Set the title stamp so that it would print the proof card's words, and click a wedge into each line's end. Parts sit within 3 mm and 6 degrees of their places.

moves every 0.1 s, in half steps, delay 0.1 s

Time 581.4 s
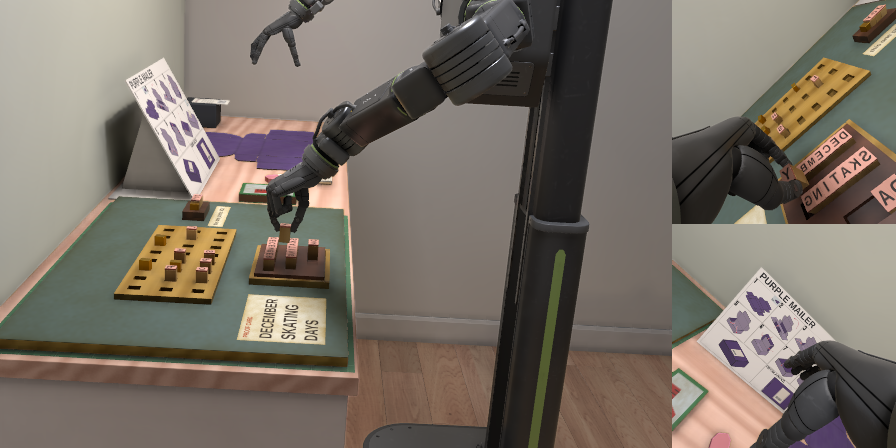C517 R462552753500600500400500499081t513490603i518589604m503590605r489590602l476588586e543464774 L481602598499600500600501500007t513475604i513449605m506462553r492465547l482465543e540522540

L565510547
L544516532
L524528517
L512538508
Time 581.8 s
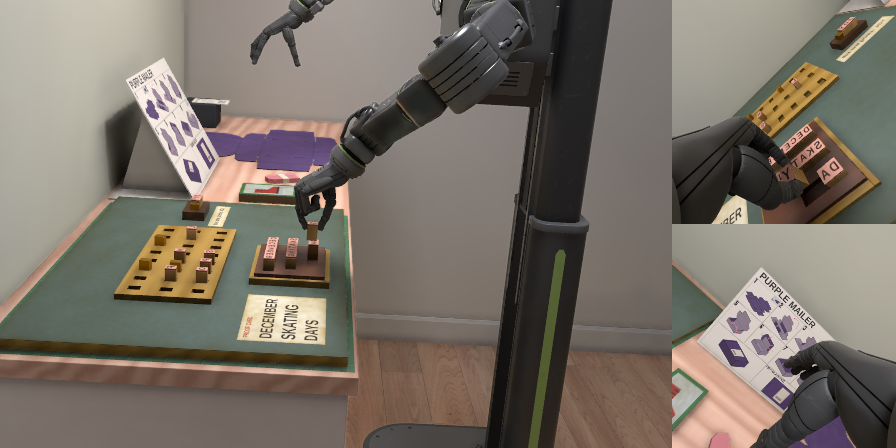C517 R462552753500600500400500499081t513490603i518589604m503590605r489590602l476588586e543464774 L491603605499600500600501500007t513475604i513449605m506462553r491464547l482465543e540525541

L505540503
L504534501
L502522500
hold
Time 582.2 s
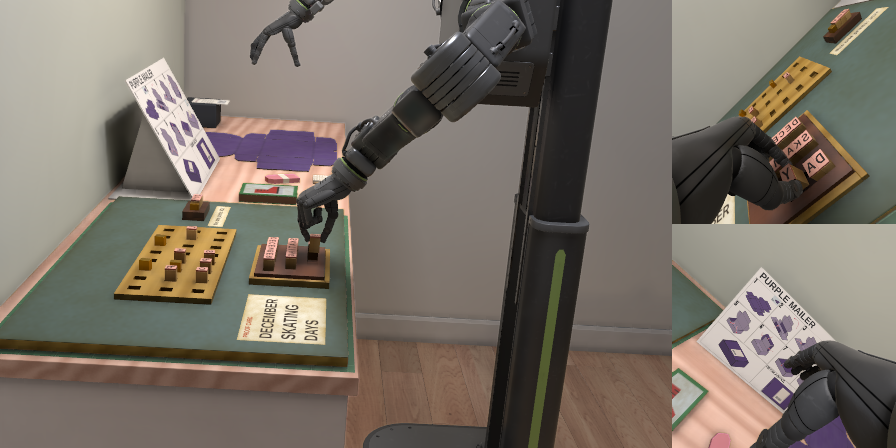C517 R462552753500600500400500499081t513490603i518589604m503590605r489590602l476588586e543464774 L492609606500600500600500500007t513475604i513449605m506462553r491464547l482465543e538528543

hold
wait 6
L500500500
L498502502502496502500
L497504505
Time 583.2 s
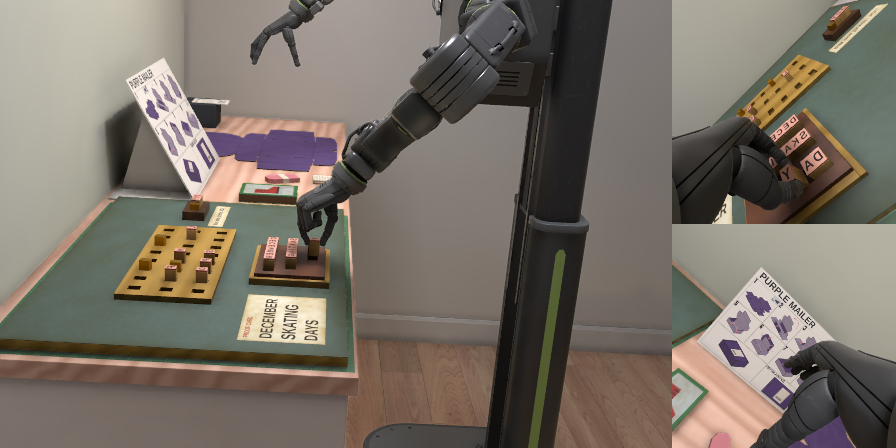C517 R462552753500600500400500499081t513490603i518589604m503590605r489590602l476588586e543464774 L491610606500600500600500500007t513475604i513449605m506462553r491464547l482465543e537529543

L497508505
L497512505
L500514502500498498500
L501514504
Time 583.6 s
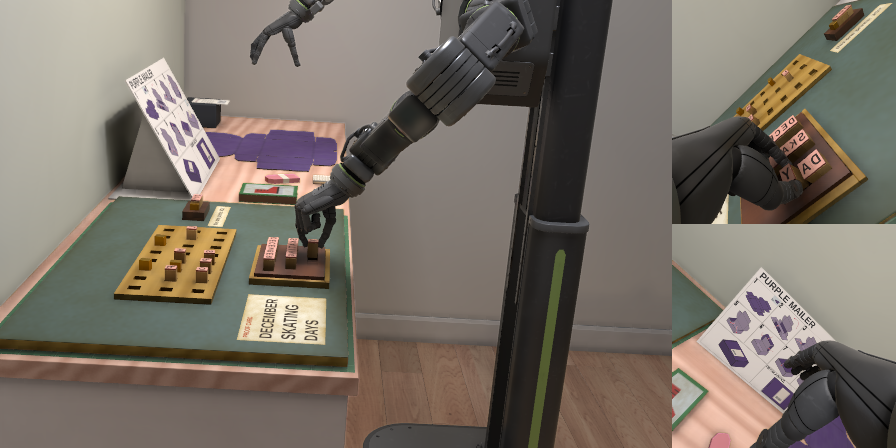C517 R462552753500600500400500499081t513490603i518589604m503590605r489590602l476588586e543464774 L491612606499600501600501502007t513475604i513450605m506462553r491464547l482465543e536530544

L501514504502500498500t502488497i502510497
L501512504
hold
hold
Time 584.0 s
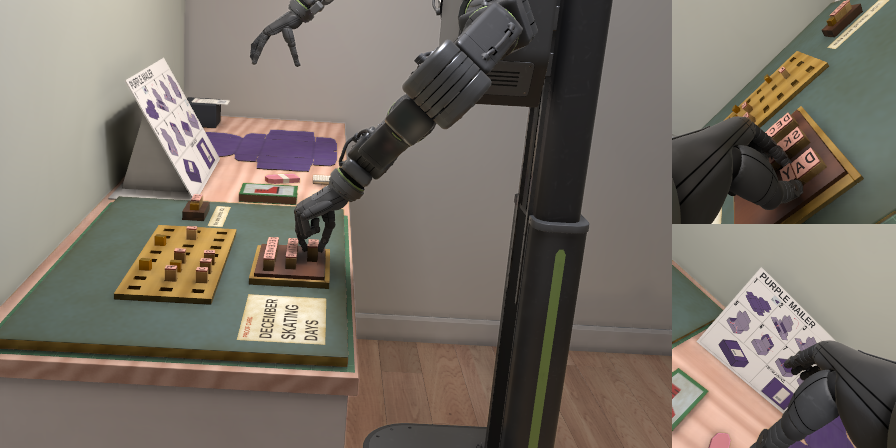C517 R462552753500600500400500499081t513490603i518589604m503590605r489590602l476588586e543464774 L491614607500600502600500502007t513475604i514449606m506462553r491464547l482465543e535531544

hold
L500500502t501490497i500509497
Lt500496499i500503499
L502500502t500501500i500499500
Lt500501500
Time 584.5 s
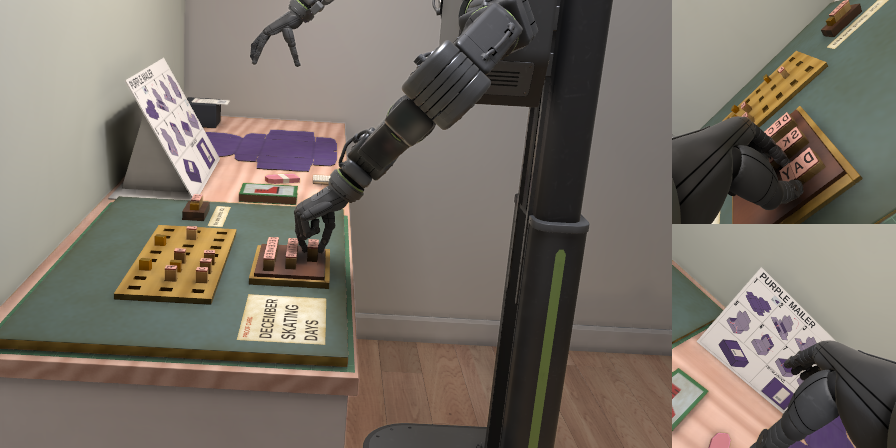C517 R462552753500600500400500499081t513490603i518589604m503590605r489590602l476588586e543464774 L491614607500600502600500502007t513476604i513449605m506462553r491464547l482465543e535532545

Lt500501500i500498500
L504500501t500502500i500498500
Li500498500
L502496500i500498500
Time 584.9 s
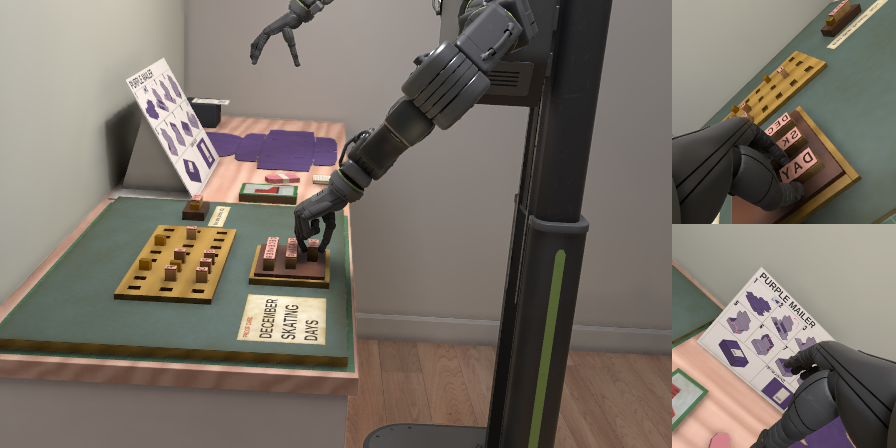C517 R462552753500600500400500499081t513490603i518589604m503590605r489590602l476588586e543464774 L491614607500600502600500502010t513477604i514447606m506462553r491464547l482465543e535532545

L502486500t501500500i501498500
L500476500t501501500i501497500
L498466498t500502500i500496500m500501504r500500503l500502502e501480496
L489460494i498497500m500502506r500501503l501502503
